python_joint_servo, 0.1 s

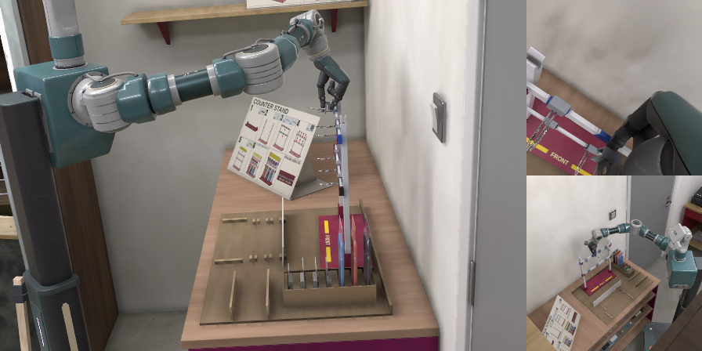R joints 100 36 -92 68 76 -91 73, 671 -221 420, -21 18 -96, 71 -65 -28, 1, tips 15 36 124, 16 58 126, 6 45 63, -10 43 56, -22 42 51. Torso joints 848. Base. Camera -526 -1498 903, 56 75 -36, 78 -62 -8
arm.servo_j([1.751, 0.628, -1.606, 1.182, 1.325, -1.591, 1.270])
arm.gripper.move(0.001)
arm.move_thumb(0.015, 0.036, 0.124)
arm.move_index(0.016, 0.058, 0.126)
arm.move_middle(0.006, 0.045, 0.063)
arm.move_ring(-0.010, 0.043, 0.056)
arm.move_little(-0.022, 0.042, 0.051)
torso.move(0.848)
base.move(0.000, 0.000, 0.000)

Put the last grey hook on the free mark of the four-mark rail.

arm.servo_j([1.750, 0.628, -1.606, 1.183, 1.320, -1.586, 1.268])
arm.gripper.move(0.000)
arm.move_thumb(0.017, 0.047, 0.121)
arm.move_index(0.018, 0.045, 0.120)
arm.move_little(-0.022, 0.042, 0.050)
